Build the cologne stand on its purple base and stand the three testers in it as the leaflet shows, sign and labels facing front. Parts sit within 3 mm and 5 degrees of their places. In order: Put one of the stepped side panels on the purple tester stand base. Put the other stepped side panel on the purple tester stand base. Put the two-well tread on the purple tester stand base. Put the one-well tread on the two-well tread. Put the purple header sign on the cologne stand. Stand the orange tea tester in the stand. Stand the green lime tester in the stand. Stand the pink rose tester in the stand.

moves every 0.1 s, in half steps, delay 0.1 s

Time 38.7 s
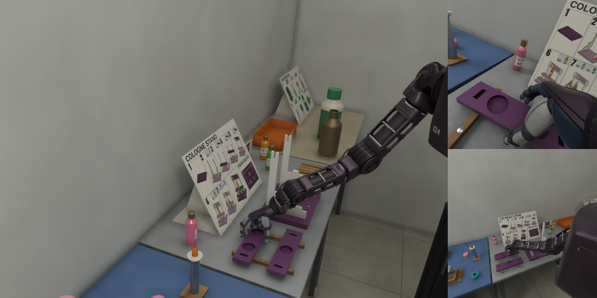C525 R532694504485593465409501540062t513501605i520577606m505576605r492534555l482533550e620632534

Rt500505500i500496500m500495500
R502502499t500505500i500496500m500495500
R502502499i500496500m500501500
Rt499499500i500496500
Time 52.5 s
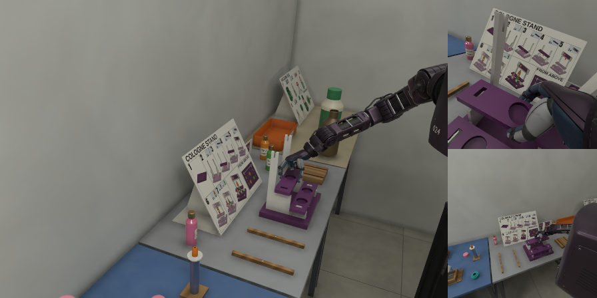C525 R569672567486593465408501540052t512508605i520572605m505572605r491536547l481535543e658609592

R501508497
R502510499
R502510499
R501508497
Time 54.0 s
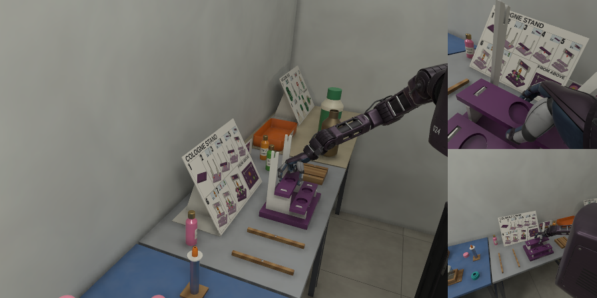C525 R569674567486593465408501540057t513505605i520575605m506575605r491536547l481535543e658611591

Rt500492500i500507500m500507500r500499503
Rr500498506l501498505
Rr500500503l500500503
R500488500r500501503
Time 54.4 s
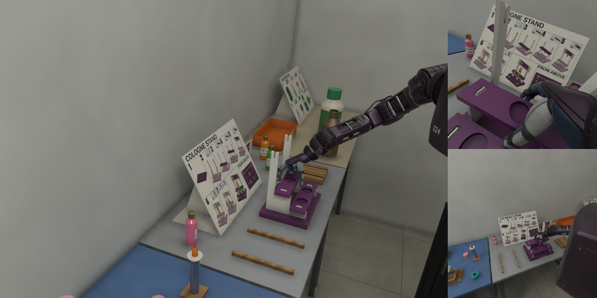C525 R569674567486593465408501540072t513497605i520582605m506582605r491534552l482533547e658611591

R502472503r500500502l500500501
R507450508r500500502l501500501
R509434511500502500500
R522426515501510497500r500500501l501500501
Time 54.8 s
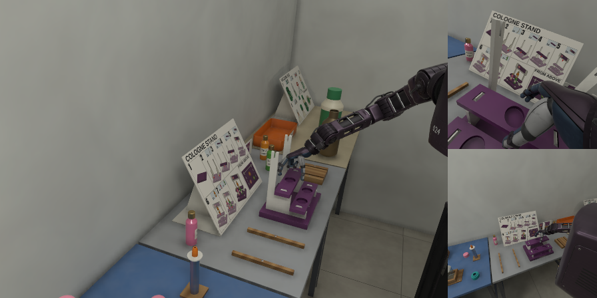C525 R570667568486593465408501540072t513497605i520582605m506582605r491535554l482534548e658607594

R536420519502518496500t500503500i499497500m500496500r500499501l500499502
R548416523503524494500t500511500i499488500m500488500l500499501
R555412528503526494500t500511500m500488500
R559414538500528493500t500510500i500489500m500488500
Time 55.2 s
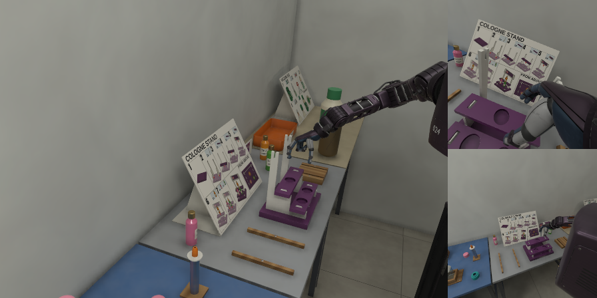C525 R578651573484593468415503552059t513503605i520575606m506575605r491534555l482533550e665596599

R558420552500526493500t500510500i500489500m500488500e575494490
R548436564498520492500t500510500i500488500m500488500e572520477
R538456570494512494500t500510500i500495500m500495500e555534471
R525476560494506497500t500508500i500495500m500496500e536532475
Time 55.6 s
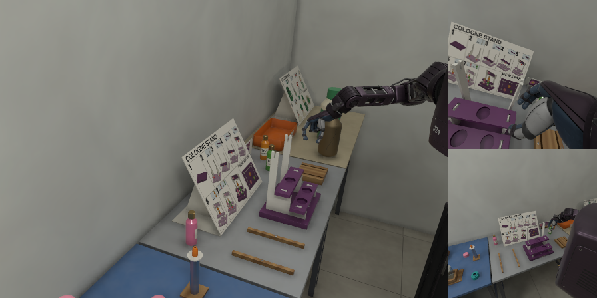C525 R589635586483594469424508565031t513516605i520560606m506560605r491534555l482533550e681596596

R515486542496504498500t500503499i500496499m499497499e519518485
R506492522t500502500i500497500m500498500e506506494
R501496506499500498500t500503499i500498500m500498500
Rt500501500i501500500m500500501
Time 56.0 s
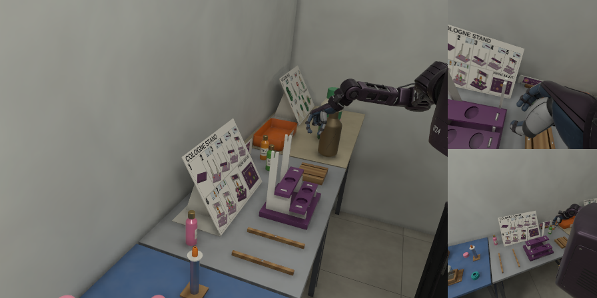C525 R591633592483593468426510566025t513520604i520557605m505558605r491534555l482533550e684598594

R499500498t500501500
hold
B499499501
Ri499500500 B497493503
B495484508
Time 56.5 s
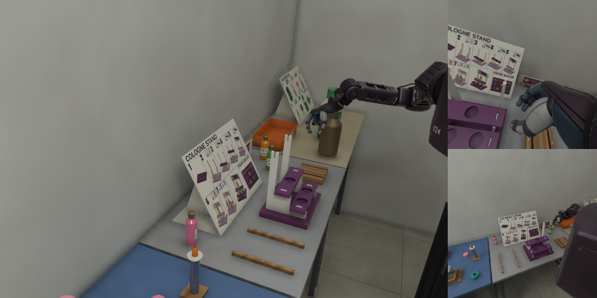C525 R591633592484593467425510566024t513521604i520557605m505558606r491534555l482533550e684598595

B491475513
B488467517
B486460521
B484454524
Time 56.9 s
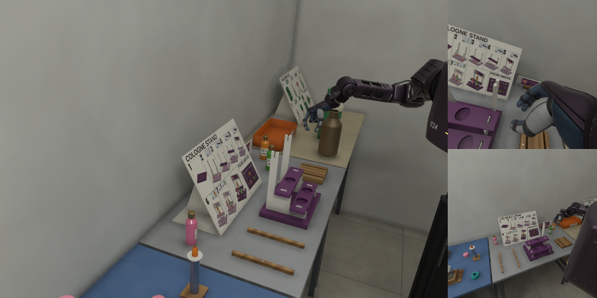C525 R590633600485593467423510562024t513521604i519557605m505558606r491534555l482533550e683598605

B482448526
B481445528
B480443530
B480444530
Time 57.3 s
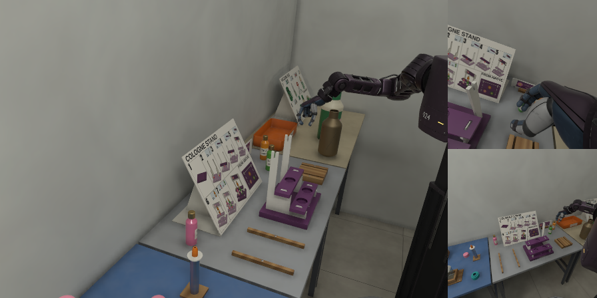C525 R587633616488593466418510556024t513521604i519557605m505558606r491534555l482533550e679598627

B481446528
B482448526
B484452524
B486459521
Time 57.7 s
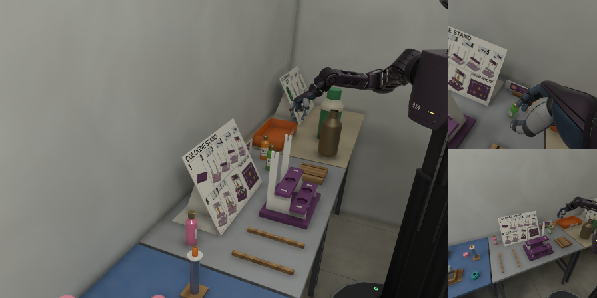C525 R582633632491593465413510549024t513521604i519557605m505558606r491534555l482533550e673598651

B488467517
B490474514
B494483509
B497492504
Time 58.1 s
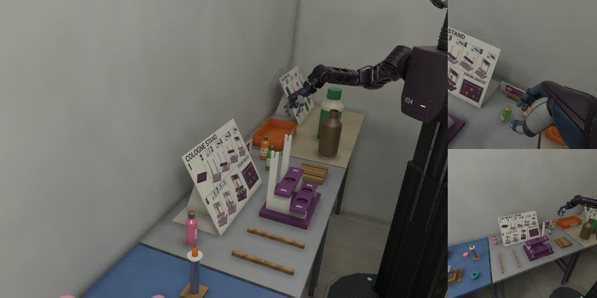C525 R579633642493593464411510544024t513521604i519557605m505558606r491534555l482533550e667598668

hold
hold
hold
hold
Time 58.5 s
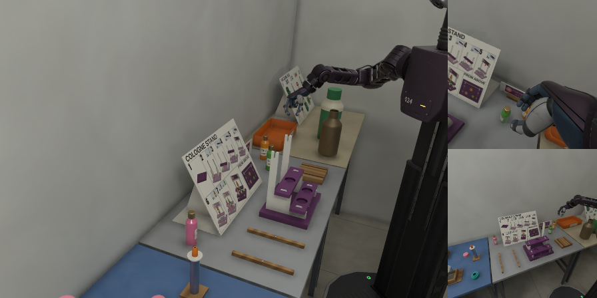C525 R578633641493593464411510544024t513521604i519557605m505558606r491534555l482533550e667598668

hold
R499508498e500508500
R500522496e500522500
R500538496e500538500
